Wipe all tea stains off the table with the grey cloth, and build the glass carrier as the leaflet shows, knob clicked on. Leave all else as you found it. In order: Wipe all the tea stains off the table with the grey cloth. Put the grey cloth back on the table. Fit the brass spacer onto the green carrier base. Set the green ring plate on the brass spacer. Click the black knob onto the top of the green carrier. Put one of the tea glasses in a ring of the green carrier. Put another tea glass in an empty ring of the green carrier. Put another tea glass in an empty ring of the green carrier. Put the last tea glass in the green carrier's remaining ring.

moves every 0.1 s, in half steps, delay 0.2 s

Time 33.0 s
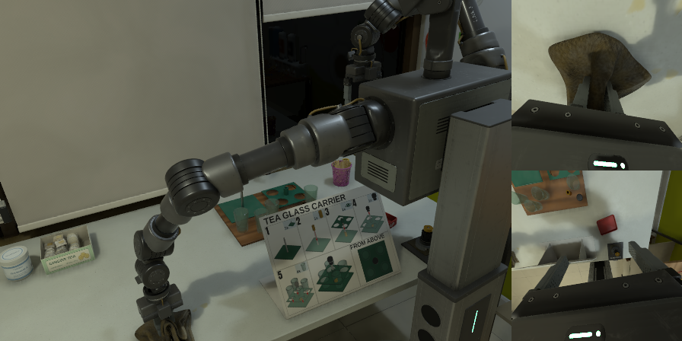C526 R582609581499600500587501549110e640510583 L420725459501600499585500552024e457606445

L458534626
L480534627
L511534626
L543534616
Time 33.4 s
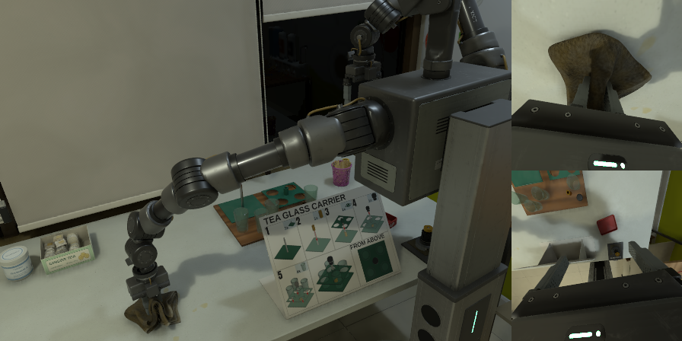C526 R582609581499600500587500549110e640510583 L409725478500600499585501552024e455615465

L578534585
L604534550
L616534500
L613534459
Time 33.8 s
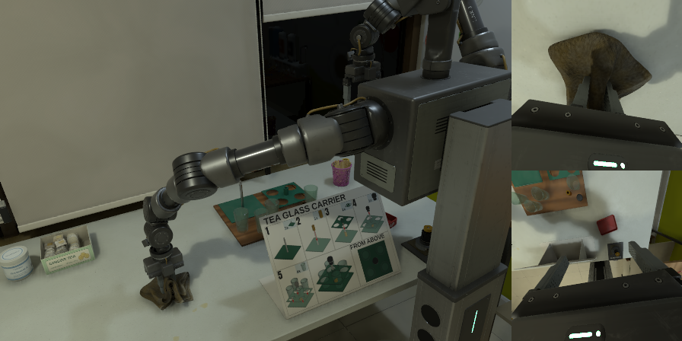C526 R582609582500600500587500549110e641510583 L416725499498600499585503552024e454614474

L600534422
R492500498 L580534397
L562534378
L542534370
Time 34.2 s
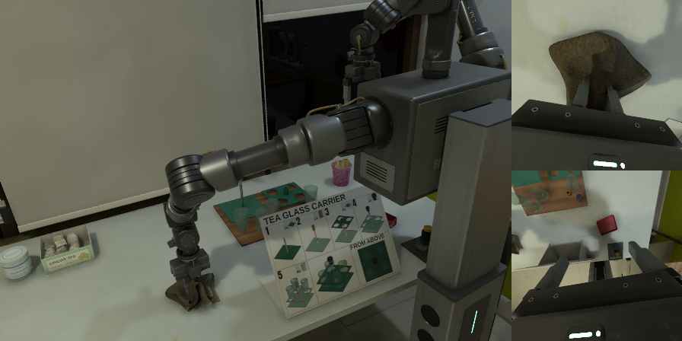C526 R582609582500600500587500549110e641510583 L439725494497600502586501551024e454609458

L517534365
L491534366
L455534378
R488500496 L422534400
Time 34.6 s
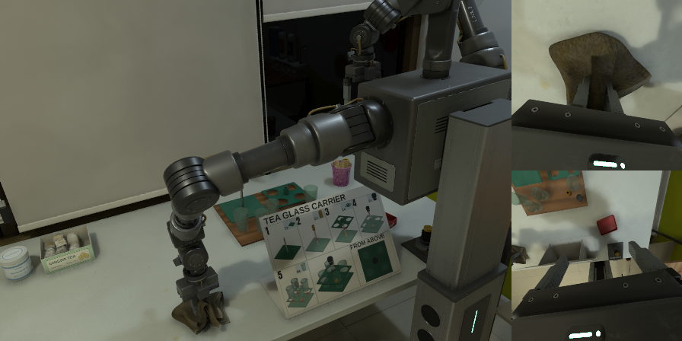C526 R582609582499600500587501549110e641510583 L445725474498600502586500551024e458604441

R488500496 L393534442
L382534486
L386534535
L400534570
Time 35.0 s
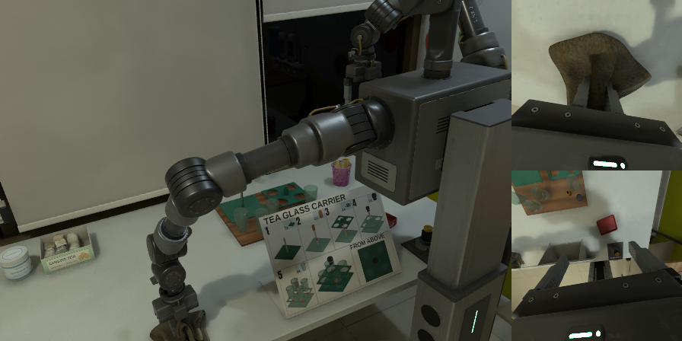C526 R582609582499600500587501549110e640510583 L431725456501600501586499552024e459603438

R487502502 L421534600
L438534618
L457534629
L480534630
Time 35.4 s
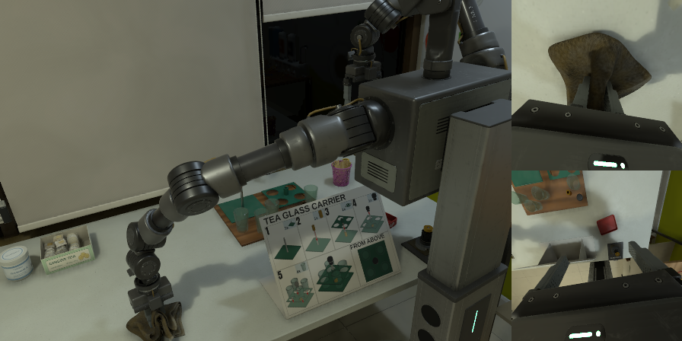C526 R582609581499600500587500549110e640510583 L413725469500600499585501552024e456612454

L511534626
L545534615
L580536588
L604534550
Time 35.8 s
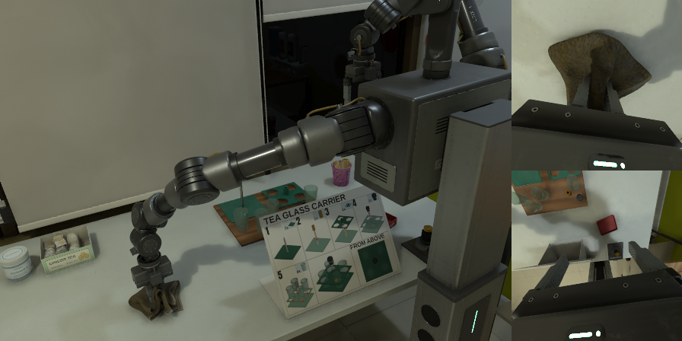C526 R582609582499600500587500549110e641510583 L409725490499600498585502552024e455617473

L618534502
L612534458
L600534422
R491500497 L576534409
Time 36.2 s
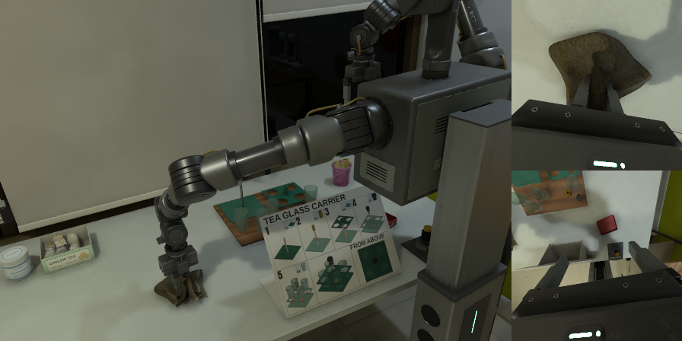C526 R582609582500600500587500549110e641510583 L429725501497600501586502552024e454613466

L545534431
L518534463
hold
hold
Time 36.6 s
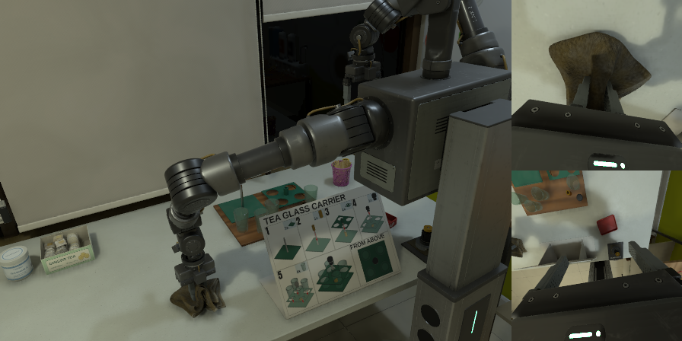C526 R582609582499600500587500549110e641510583 L442725490498600502586501551024e456608451

hold
L496514505
R493500497 L487496531497500495500
L475482566503500501500
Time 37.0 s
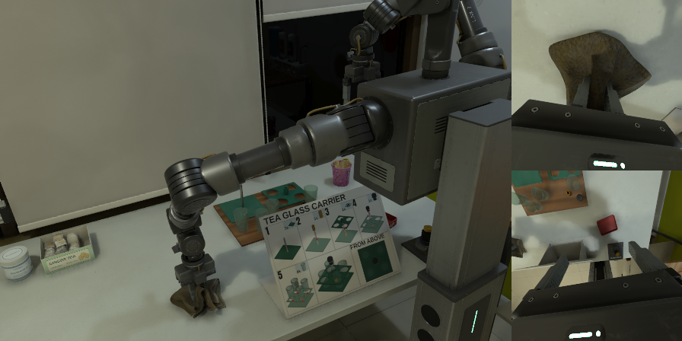C526 R582610582500600500587500549110e640510583 L442725489498600502586501551024e456608451

L466468589509500506500
L466468599513500508500
L465476601513500508500
L463486602513500508500e496508558
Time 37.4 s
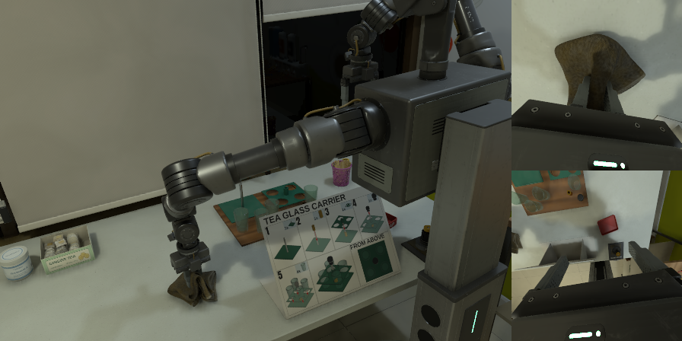C526 R580609581500600500587500549110e641510583 L437721500498600504586500552024e455609456

L461494599513500508500e496510566
L460494600513500508500
L462492601514498510500
L465484601516498509500
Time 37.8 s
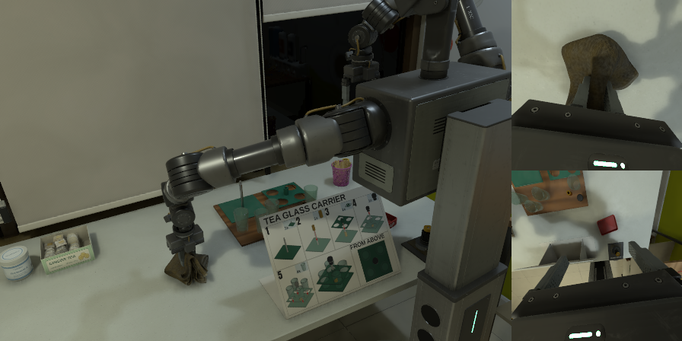C526 R581609581500600500587500549110e641510583 L428718524492599514586500551024e454610468

L467480600516500509500
L466480599513500508500
L465486601513500508500
L467498600513498508500
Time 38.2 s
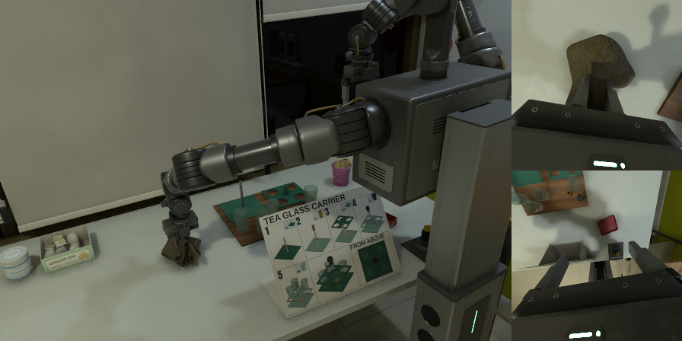C526 R581609582500600500587500549110e641510583 L422715543487596523586499552024e454613481

L468512595513498508500
L474518576509500506500
L482518556506500505500
L490512531
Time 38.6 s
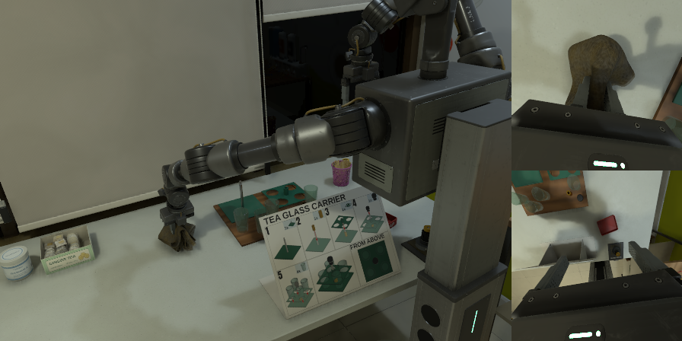C526 R581609582500600500587500549110e641510583 L413715566482593532586499552024e459618499

hold
hold
hold
hold
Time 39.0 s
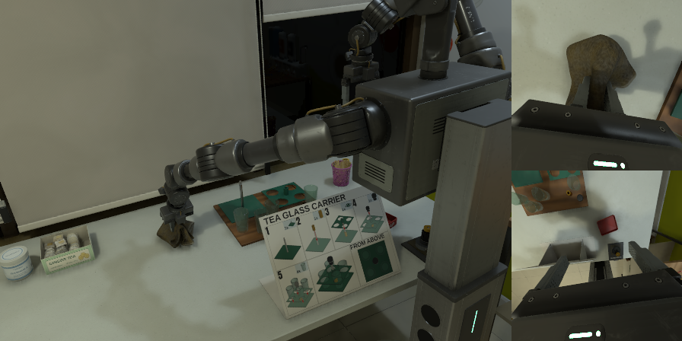C526 R581610582500600500587500549110e641510583 L412717572480592534586499552024e464622509

hold
L501514502501498502500
L501526504502498503500
L502530506502498503500
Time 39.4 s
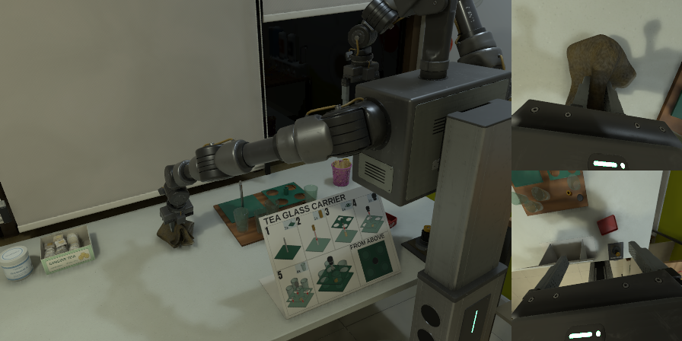C526 R581610582500600500587500549110e641510583 L411717572480592534586499552024e464622509

L499522506502498503500
L502514503
L500506500501500502540
L500502500500500500540
